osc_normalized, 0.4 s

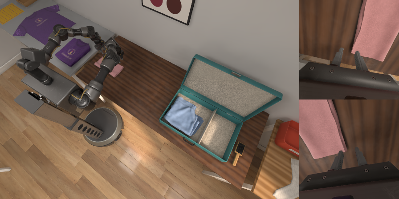R 655 -48 97, 8 6 -99, 99 -7 7, 36. L 664 190 97, 7 -7 -100, -99 7 -7, 36. Base. Camera 6 -833 1261, 33 23 -92, 51 -86 -3

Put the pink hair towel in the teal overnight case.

[-0.162, 0.009, 0.169, 0.000, 0.023, -0.001, 0.34, -0.138, 0.019, 0.165, 0.000, 0.028, 0.009, 0.35, 0.000, 0.000, 0.000]
